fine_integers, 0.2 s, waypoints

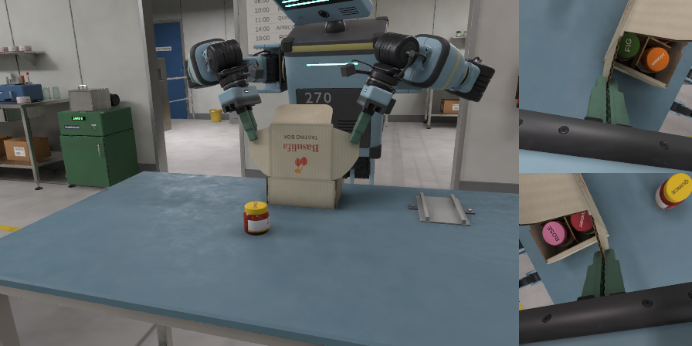R 607 -123 176, 9 36 -93, 98 -21 2, 2. L 603 123 176, 11 -38 -92, -98 -22 -3, 2. Base. Camera 1516 198 355, -91 -31 -28, -31 95 -3
60736,-12346,17649,-22343,-18161,-4513,199,60273,12292,17615,22335,-18005,4879,198,0,0,0

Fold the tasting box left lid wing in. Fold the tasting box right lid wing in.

59376,-11860,17542,-24558,-15657,-5175,36,58941,11809,17655,24503,-15441,5561,0,37,-32,2
